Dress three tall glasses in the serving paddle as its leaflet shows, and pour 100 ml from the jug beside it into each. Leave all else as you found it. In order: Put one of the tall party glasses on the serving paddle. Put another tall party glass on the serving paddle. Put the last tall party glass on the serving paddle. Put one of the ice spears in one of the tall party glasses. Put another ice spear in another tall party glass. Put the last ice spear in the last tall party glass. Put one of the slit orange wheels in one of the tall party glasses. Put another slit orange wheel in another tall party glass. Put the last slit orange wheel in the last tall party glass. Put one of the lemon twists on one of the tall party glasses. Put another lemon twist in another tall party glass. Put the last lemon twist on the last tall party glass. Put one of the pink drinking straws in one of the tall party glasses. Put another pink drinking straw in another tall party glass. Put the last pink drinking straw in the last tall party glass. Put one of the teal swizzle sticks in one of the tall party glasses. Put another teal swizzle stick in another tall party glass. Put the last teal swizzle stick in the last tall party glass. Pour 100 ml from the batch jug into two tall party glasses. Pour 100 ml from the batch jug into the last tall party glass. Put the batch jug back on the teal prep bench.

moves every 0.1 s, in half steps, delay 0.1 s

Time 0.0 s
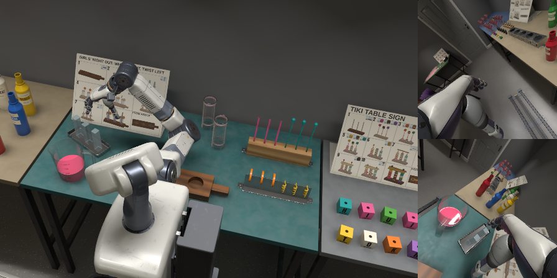C545 R414761538500600500402500520096t515488623i521606624m504606625r487607622l472604602e494771527 L331726430500600500598500480096t515512623i521394624m504394625r487393622l472396602e374712351

hold
R500498500 L500498500
R500490500e500490500 L500490500e500490500
R500480500e500478500 L500478500e500478500
R500468500e500468500 L500468500e500468500
R500460500e500462500 L500460500e500462500
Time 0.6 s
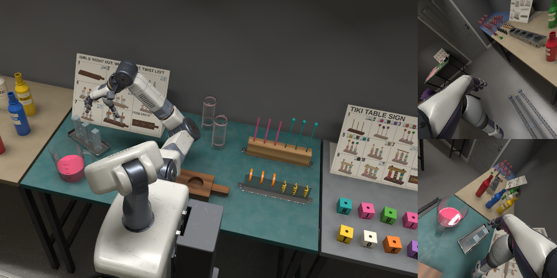C545 R414759538500600500402500520096t515488623i521606624m504606625r487607622l472604602e494769527 L331724430500600500598500480096t515512623i521394624m504394625r487393622l472396602e374710351

R500450500e499452502 L500452500e501454503
R500446500e499448504 L500446500e503450503
R500450500e499452502 L500450500e501454503
R500452500e500454500 L502452501e500454500
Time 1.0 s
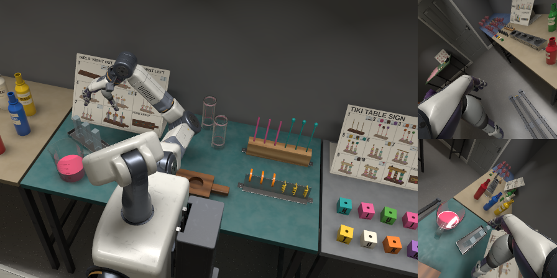C545 R414749538500600500402500520096t515488623i521606624m504606625r487607622l472604602e494760527 L331715430500600500598500480096t515512623i521394624m504394625r487393622l472396602e375701352

R500456500e501456498 L500456500e500454500
R500456500e500456500 L500456500e500454500
R500458500e500458500 L500458500e500456500
R500456500e500456500 L500456500e500456500
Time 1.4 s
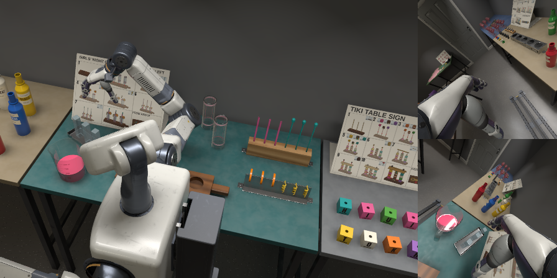C545 R414740538500600500402500520096t515488623i521606624m504606625r487607622l472604602e493751527 L331705430500600500598500480096t515512623i521394624m504394625r487393622l472396602e375692352

R500458500e500458500 L500458500e500458500
R500458500e500458500 L500458500e500460500
R500460500e500460500 L500460500e500460500
R500460500e500460500 L500460500e500460500
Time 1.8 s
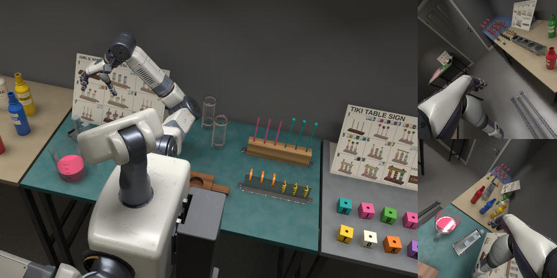C545 R414731538500600500402500520096t515488623i521606624m504606625r487607622l472604602e493742527 L331697430500600500598500480096t515512623i521394624m504394625r487393622l472396602e375683352

R500460500e501460498 L500460500e500460500
R500458500e500458500 L500458500e500456500
R501460498e501460498 L500460500e500458500
R501460498e500460500 L500460500e500458500
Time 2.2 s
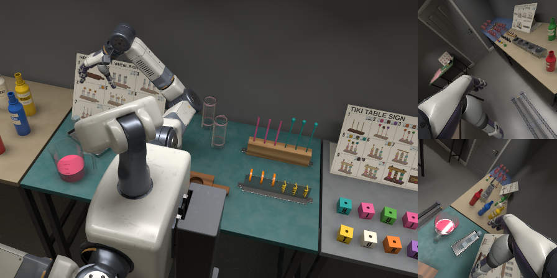C545 R414723538500600500402500520096t515488623i521606624m504606625r487607622l472604602e493734527 L331688430500600500598500480096t515512623i521394624m504394625r487393622l472396602e375675352

R500458500e500458500 L500458500e500460500
R499458502e500458500 L500458500e500460500
R500458500e500458500 L500458500e500458500
R500458500e500458500 L500458500e500456500
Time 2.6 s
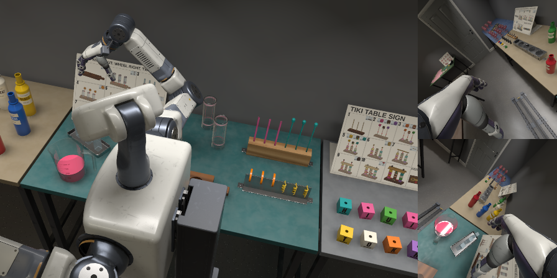C545 R414714538500600500402500520096t515488623i521606624m504606625r487607622l472604602e493725527 L331680430500600500598500480096t515512623i521394624m504394625r487393622l472396602e375667352

R500458500e500458500 L500458500e500458500
R500460500e500460500 L500460500e498460499
R500464500e501462498 L500464500e499460497
R500472500e502470494 L500472500e497466497
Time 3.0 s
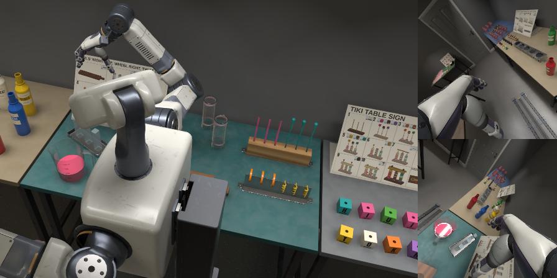C545 R414706538500600500402500520096t515488623i521606624m504606625r487607622l472604602e493717527 L331671430500600500598500480096t515512623i521394624m504394625r487393622l472396602e375658352

R500482500e501480496 L500482500e497478497
hold
hold
hold
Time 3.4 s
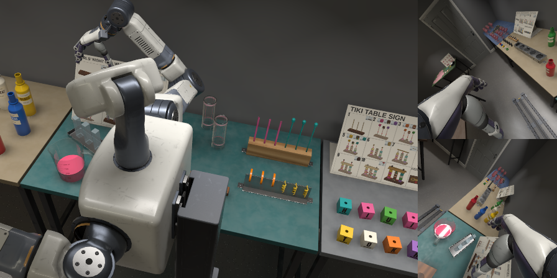C545 R415702538500600500402500520096t515488623i521606624m504606625r487607622l472604602e494713526 L331668430500600500598500480096t515512623i521394624m504394625r487393622l472396602e374654351

hold
hold
hold
B500500498
B501500492
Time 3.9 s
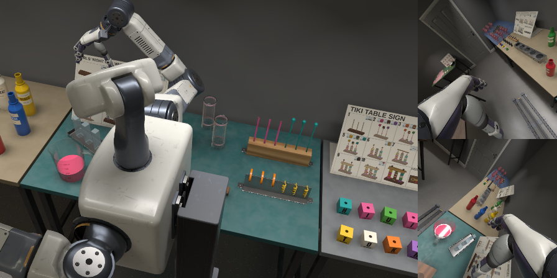C545 R414702538500600500402500520096t515488623i521606624m504606625r487607622l472604602e494713526 L331668430500600500598500480096t515512623i521394624m504394625r487393622l472396602e374654351

B501500483
B502500475
B502500467
B503500460
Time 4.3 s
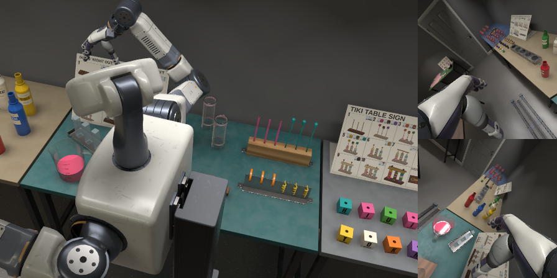C545 R422702541500600500403500525096t515488623i521606624m504606625r487607622l472604602e499713526 L333668438500600500597500475096t515512623i521394624m504394625r487393622l472396602e372654356

B504500452
B505501446
B505501439
B506501433
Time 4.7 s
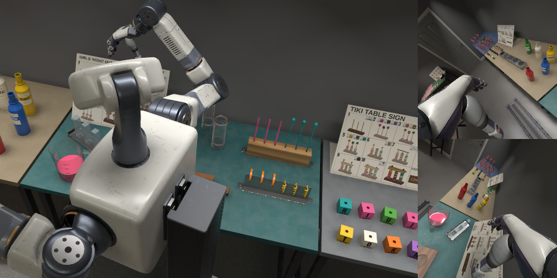C545 R442702549500600500408500539096t515488623i521606624m504606625r487607622l472604602e515713523 L339668459500600500592500461096t515512623i521394624m504394625r487393622l472396602e367653371

B506501429
B507502423
B507502420
B507503417
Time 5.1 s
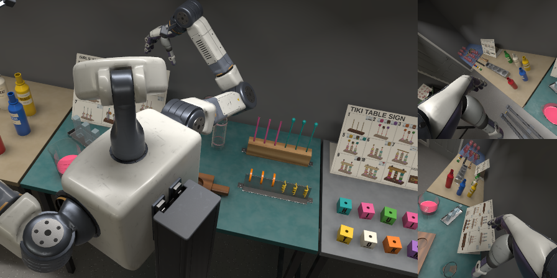C545 R469702553500600500416500555096t515488623i521606624m504606625r487607622l472604602e538713514 L351668484500600500584500445096t515512623i521394624m504394625r487393622l472396602e363653394

B507503414
B507504413
B507505412
B507505411
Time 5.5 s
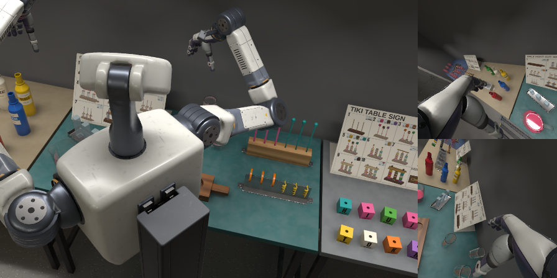C545 R509702551500600500434500575096t515488623i521606624m504606625r487607622l472604602e563713496 L378668515500600500566500425096t515512623i521394624m504394625r487393622l472396602e364653423

B507505412
B506505413
B505505416
B504506419
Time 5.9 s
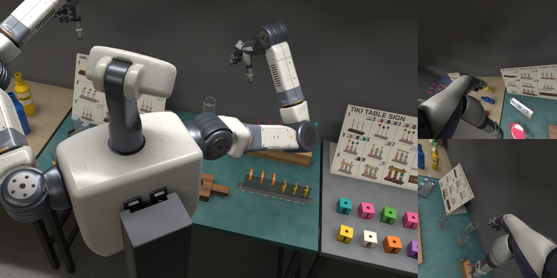C545 R544702538500600500455500589096t515488623i521606624m504606625r487607622l472604602e583713471 L408668536500600499545500411096t515512623i521394624m504394625r487393622l472396602e372653450

B504506422
B504505427
B503505431
B502505437
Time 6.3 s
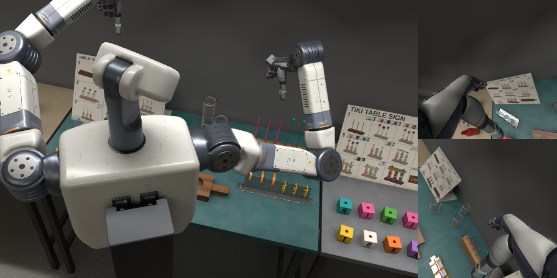C545 R571702518500600500475500597096t515488623i521606624m504606625r487607622l472604602e595713445 L438667547500600500525500403096t515512623i521394624m504394625r487393622l472396602e384653472

B502504443
B502504450
B501503457
B501503465
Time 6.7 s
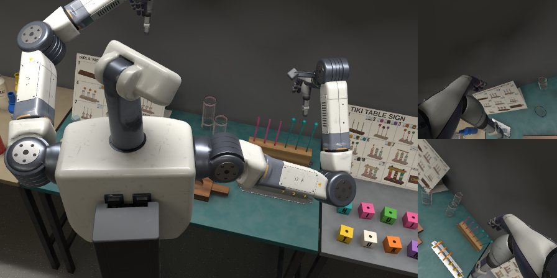C545 R588702501500600500491500600096t515488623i521606624m504606625r487607622l472604602e600713424 L461667550500600500509500400096t515512623i521394624m504394625r487393622l472396602e397653485

B501502472
B500502480
B500501488
hold
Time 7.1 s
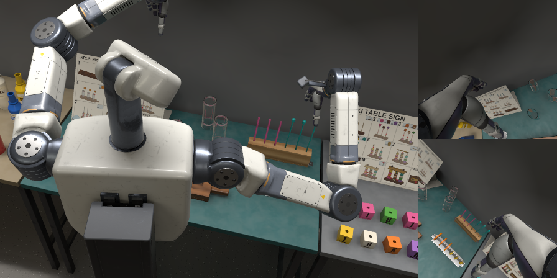C545 R595702492500600500498500600096t515488623i521606624m504606625r487607622l472604602e601713413 L471668550500600500502500400096t515512623i521394624m504394625r487393622l472396602e403653491

hold
hold
hold
hold
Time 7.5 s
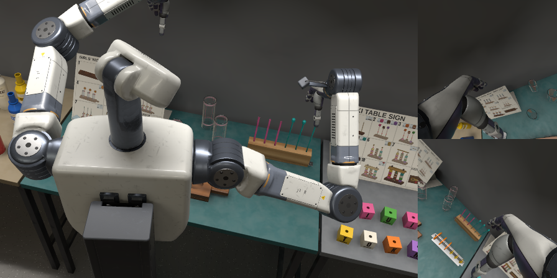C545 R595702492500600500499500600096t515488623i521606624m504606625r487607622l472604602e601713412 L472668550500600500501500400096t515512623i521394624m504394625r487393622l472396602e404653491

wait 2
Ri501500500m501500500r500484501l500495502
Ri502500500r500456492l502471507
Ri502500500m502500500r502438465l506442491
Rr503453448l507442463
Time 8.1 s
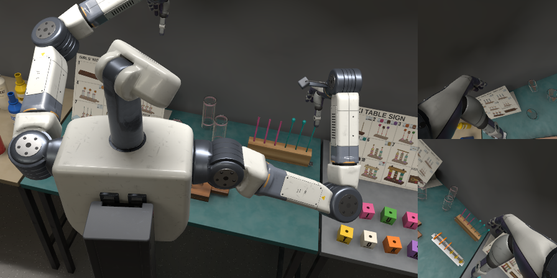C545 R595702492500600500499500600096t515488623i522605624m505606625r487587622l472595606e601713412 L472668550500600500501500400096t515512623i521394624m504394625r487393622l472396602e404653491

Rr502479458l504467455
Rl501493467
hold
Rr500500496l501501495
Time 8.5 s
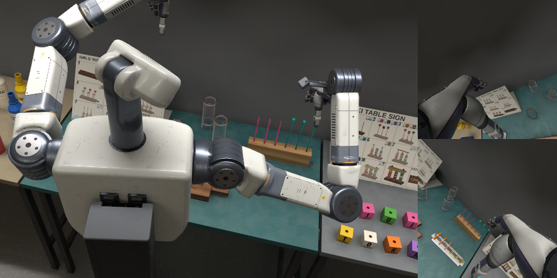C545 R595702492500600500499500600096t515488623i523606624m506606625r490540570l478538565e601713412 L472667550500600500501500400096t515512623i521394624m504394625r487393622l472396602e404653491

Rr500501497 Li499500500m500504500
Rr500500498 Li498500500m500524497r500516501l500505502
Rr500500499 Li496500500m501550480r500544493l502529507
Li495500500m502555456r502562465l506558491
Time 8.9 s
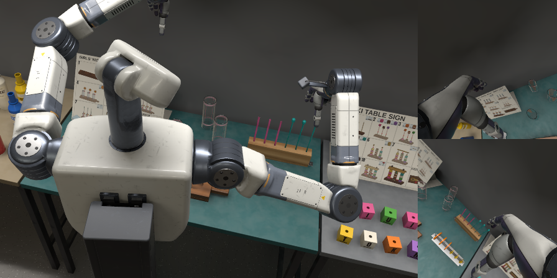C545 R595702492500600500499500600096t515488623i523606624m506606625r490540567l479539560e601713412 L472668550500600500501500400096t515512623i520394624m504402625r488397622l472397603e404653491

Lm502534457r503548448l507558463
Lm501512474r502519457l505532455
Lm500503492r501503481l501507467
Lm500501495
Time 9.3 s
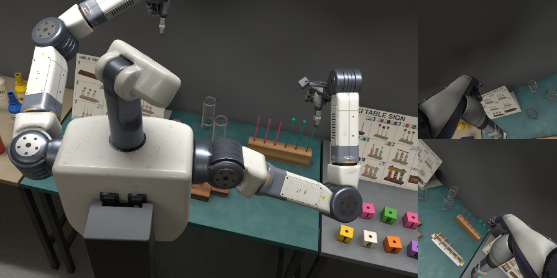C545 R595702492500600500499500600096t515488623i523606624m506606625r490540567l479539559e601713412 L472667550500600500501500400071t515512623i515396624m506455580r490460574l479462573e404653491

Lr500500498
Re497506507 Lr500500496l500500498
Re494514515 Lr500500498
Re492518521 Lr500500498
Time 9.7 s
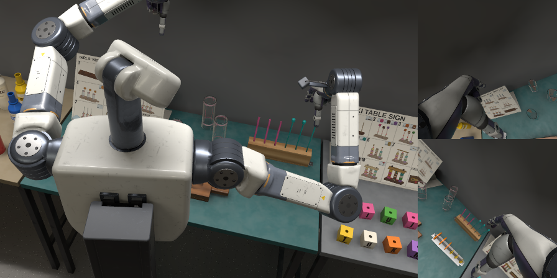C545 R595702492500600500499500600096t515488623i523606624m506606625r490540567l479539559e601713412 L472667550500600500501500400071t515512623i515396624m506456575r490460568l478461560e404653491

R497502503t500505501i500493501m500494500e492516521 L497504501t500495501i500505501
R486510514t500511501i500492501m500489500e498506506 L482514502500502500500t500488501i500512501
R472522530500502500500t500508501i501493501m500495500e503494499 L465530502t500486501i500512500
R454534547t500505500i501496500m500495500 L441550503500504500500t500487500i500507499
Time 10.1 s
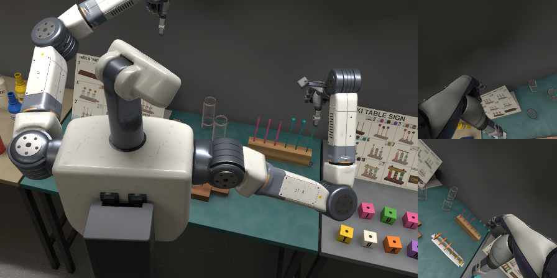C545 R594703493500600500499500600092t515493624i523599625m506601625r490540567l479539559e599716415 L471669550500600500501500400062t515507624i515403626m506456575r490460567l478461560e403654492

R441542561500504500500t500504501i500497500r500500499 L423566505500506500500t500488500i500508499
R433548569t500509501i500495500m500494500r500500497l500500498 L414574508500508500500t500487500i500512500
R432552573500504500500t499500500i499500500m500499500r500500499l500499500e510472525 L412576507498508499500t500488500i500512500
R433552575502504501500t500498499i500501500l500500501e508470535 L414576506498508499500t500495500i500504500m500500499r500500499
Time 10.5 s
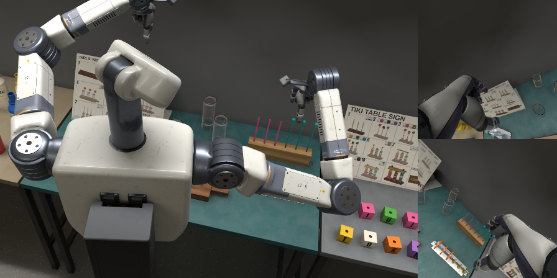C545 R584711504500600499501501600079t515501625i524594625m506595625r490540566l479539559e601712417 L457680551500600500497500400039t515490624i515416625m506456575r490460567l478461560e387663491

R434552573502504501500e507466543 L416574507500508500500t501484498i501515498m500500497r500500497l501500498
R434552571502504501500e496488556 L414574506500508500500t500498500i500502500m500501500r500500499l501500500
R434554571502504501500t500499500e476528574 L412576505500506500500t500493499i500509499m500501500
R431552574502504501500 L414574506500506500500t499505501i499495501m500500502r500500501l500500501
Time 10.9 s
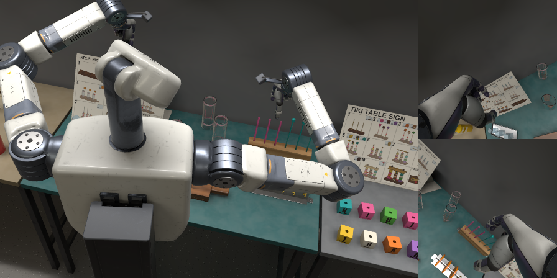C545 R571721518500600499504501600081t515499624i524595626m506595625r490540566l479539560e602706425 L440696552500600500491500400019t516477624i516429625m506457573r490460565l479461558e370675486

R429552574502504501500 L414576506500508500500r500500501
R432550573 L414574506500508500500
R433552571500504500500 L415574504500508500500t500502500e441532452
R433550571501504498500 L415574504500506500500
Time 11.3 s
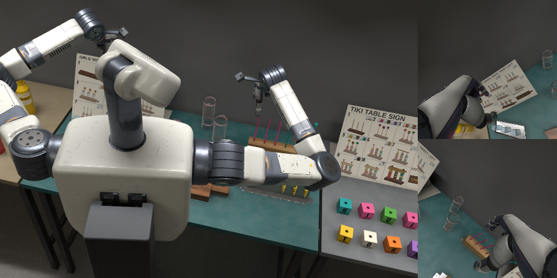C545 R557732533499600500506500600082t515498624i524595626m506595625r490540566l479539560e592717442 L422711554500600500486500401025t515481625i515425626m506457575r490460566l479461559e357684478

R433552571503504499500 L414574506500506500500
R433552571502504501500 L414576506500508500500
R434554571500504500500 L414574506501508498500
R438562566 L417572505500506500500
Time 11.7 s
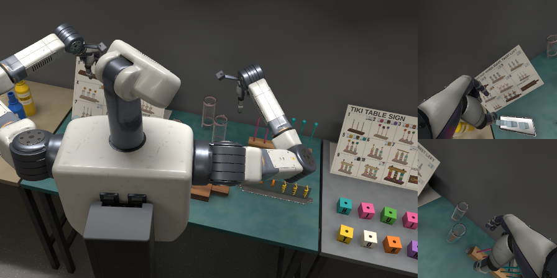C545 R543742547500600500509500600082t515498624i524595626m506595625r490540566l479539560e580725456 L405726555500600500481500402026t515482624i515424626m506457575r490460566l479461559e347690468

R444572558503504499500 L425564506500506500500
R460580543 L443548504
R477584528 L461532502500504500500
R491570512 L483516500
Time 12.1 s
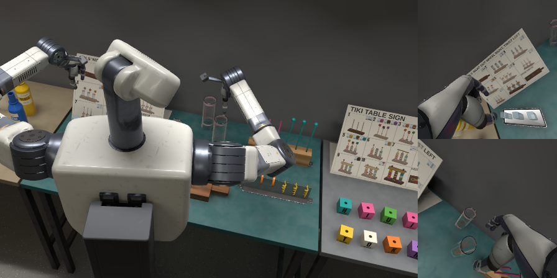C545 R532754558500600500511500599082t515498624i524595626m506595625r490540566l479539560e567731465 L391738556500600500477500403026t515482624i515424626m506457575r490460566l479461559e342695461

R497550503
R503526499
R503510499
hold
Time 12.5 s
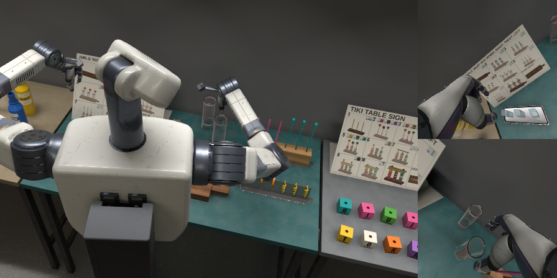C545 R530767561500600500511500599082t515498624i524595626m506595625r490540566l479539560e564734463 L388741556500600500476500403026t515482624i515424626m506457575r490460566l479461559e341695460

hold
hold
R500500500
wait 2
R500522500
R500546500
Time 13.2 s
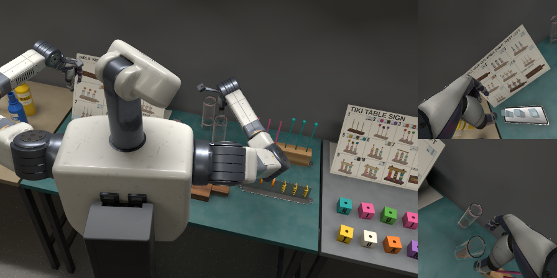C545 R531767561500600500511500599082t515498624i524595626m506595625r490540566l479539560e564734463 L388741556500600500476500403026t515482624i515424626m506457575r490460566l479461559e341695460

R501566498
R500568500
R501562498
R501546498
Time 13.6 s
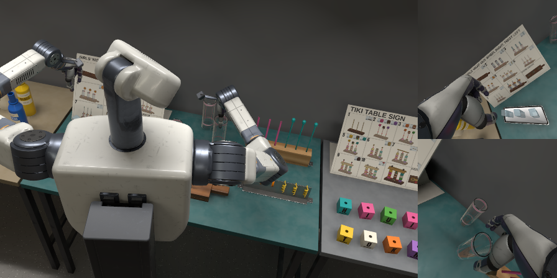C545 R531778561500600500511500599082t515498624i524595626m506595625r490540566l479539560e563738461 L388741556500600500476500403026t515482624i515424626m506457575r490460566l479461559e341695460

R499524497
R498510499
hold
hold
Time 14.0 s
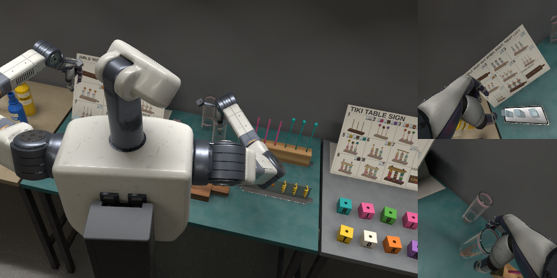C545 R530785560500600500511500599082t515498624i524595626m506595625r490540566l479539560e561740460 L388741556500600500476500403026t515482624i515424626m506457575r490460566l479461559e341695460

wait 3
Rt500506500i500496500m500495500
hold
Ri500496500m500495500
Rt500505500i500496500m500495500
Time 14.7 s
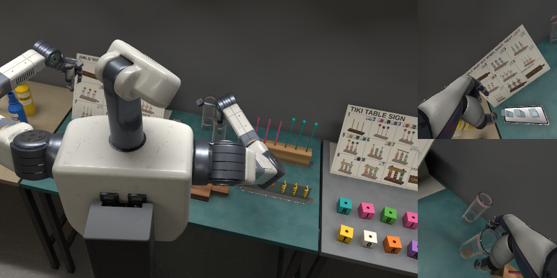C545 R530785561500600500511500599074t515503624i524592625m506592625r490540566l479539560e561740460 L388741556500600500476500403026t515482624i515424626m506457575r490460566l479461559e341695460

Rt500505500i500495500m500495500
Rt500505500m500495500
Rt500505500i500495500m500495500
Rt500505500i500495500m500495500
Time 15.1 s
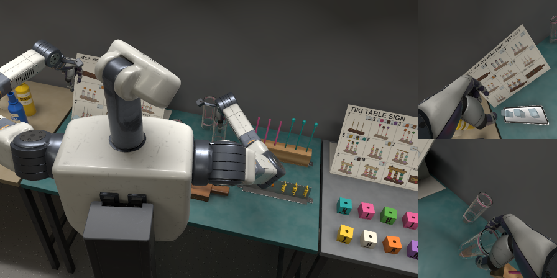C545 R531785561500600500511500599063t515508624i524587625m506586625r490540566l479539560e561740460 L388741556500600500476500403026t515482624i515424626m506457575r490460566l479461559e341695460

Rt500505500i500495500m500495500
Rt500499500i500495500m500495500
Ri500495500m500495500
Ri500495500m501500500
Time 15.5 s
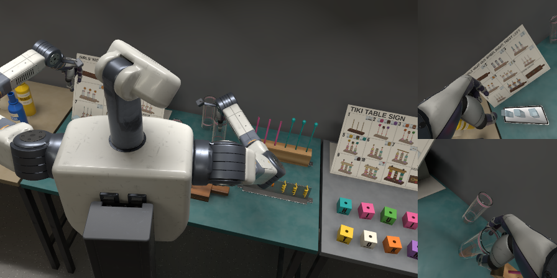C545 R531785560500600500511500599054t515511624i524581625m506580625r490540566l479539560e561740460 L388741556500600500476500403026t515482624i515424626m506457575r490460566l479461559e341695460

Rt500501500i500499500m501500500
Rt500509500i500498500m500497500l500500499
Rt501516499i500495499m500493498r500500497l500500497
Rt501519498i499492499m499491498l501500497
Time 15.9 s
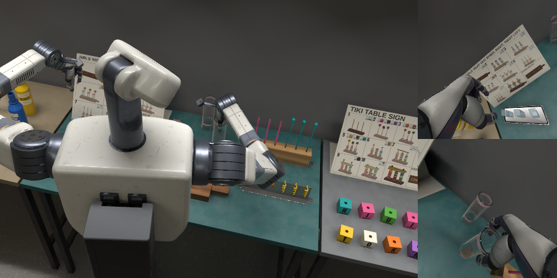C545 R531785561500600500511500599053t515511624i524579626m506578626r490540566l478539559e561740460 L388741556500600500476500403026t515482624i515424626m506457575r490460566l479461559e341695460

R500488500i499491499r500500497
R500466500t501518498i499490499m500490498r500500497l501501498e512486507
R493440495l501500498
R477420483r500500497l500500498
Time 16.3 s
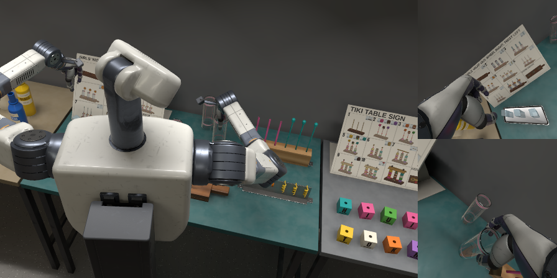C545 R531781561500600500511500599051t515512624i524578625m506577625r490540562l479540556e562739460 L388741556500600500476500403026t515482624i515424626m506457575r490460566l479461559e341695460

R453430465t501519498m500491498r500501497l500500498
R427458449
R411492436r500501498l500501498
R405498434
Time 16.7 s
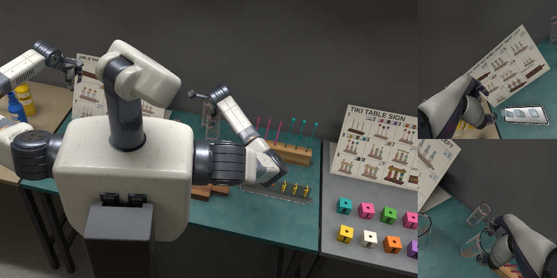C545 R520770553500600501511499599051t515512625i524578626m507577625r490540559l479540554e563738460 L388741556500600500476500403026t515482624i515424626m506457575r490460566l479461559e341695460

R407500435
R406498432r500501499l500501498
R406500432e460524498
R405498434e455522500
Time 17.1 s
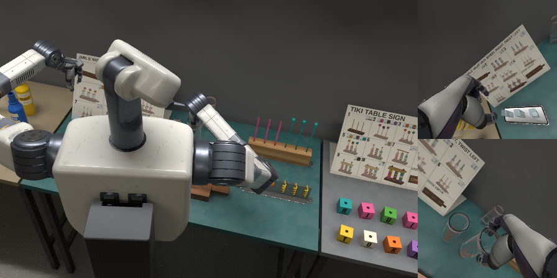C545 R501770539500600501512499599051t515512625i524578626m507577625r490541557l478541552e557744458 L388741556500600500476500403026t515482624i515424626m506457575r490460566l479461559e341695460

R402500437r499501499e445522503
R400498443e436522506
R399498451e430518510
R396498454e423516511
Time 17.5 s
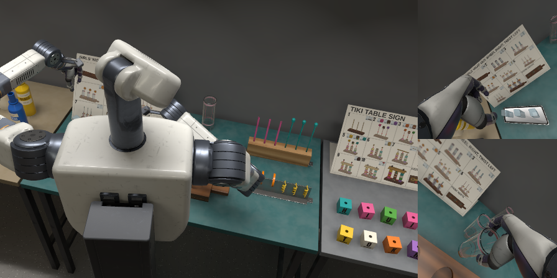C545 R484770528500600501512499599051t515512625i524578626m507577625r490542556l478542551e546749458 L388741556500600500476500403026t515482624i515424626m506457575r490460566l479461559e341695460

R392498457e417512509
R392498457e414508508
R396498458e417504505
R402502459e420504502
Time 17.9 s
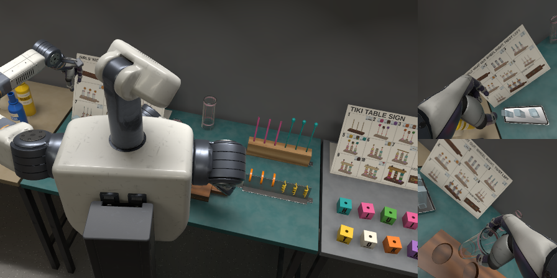C545 R460770518500600501512499599051t515512625i524578626m507577625r489542556l478542551e530751460 L388741556500600500476500403026t515482624i515424626m506457575r490460566l479461559e341695460

R424508469e437504497
R454520480e464504493
R482522491
R497514497
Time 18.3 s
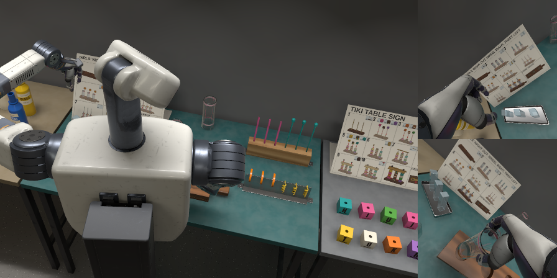C545 R446773513500600500512500599051t515512625i524578626m507577625r489542556l478542551e517752460 L388741556500600500476500403026t515482624i515424626m506457575r490460566l479461559e341695460

R500504500499500502500
hold
hold
hold
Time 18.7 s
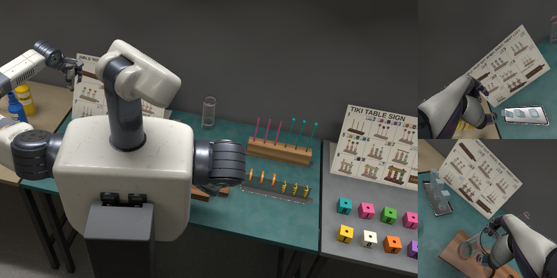C545 R446774513500600500512500599051t515512625i524578626m507577625r489542556l478542551e517752459 L388741556500600500476500403026t515482624i515424626m506457575r490460566l479461559e341695460

hold
hold
R500500500
R500504500
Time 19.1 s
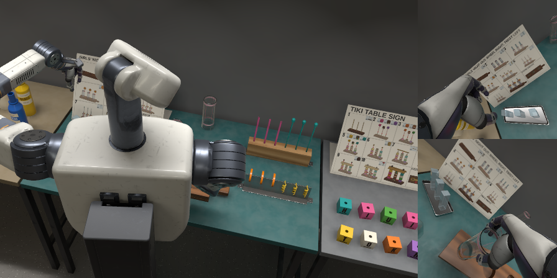C545 R446774513500600500512500599051t515512625i524578626m507577625r489542556l478542551e517752459 L388741556500600500476500403026t515482624i515424626m506457575r490460566l479461559e341695460

R500510500
R501512498
R501512498
R501510498
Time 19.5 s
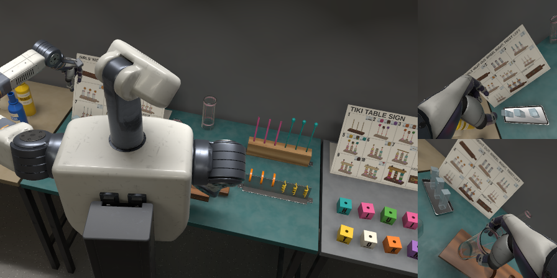C545 R446776513500600500512500599051t515512625i524578626m507577625r489542556l478542551e518753458 L388741556500600500476500403026t515482624i515424626m506457575r490460566l479461559e341695460

R500510500
R500510500
R500512500
R500512500
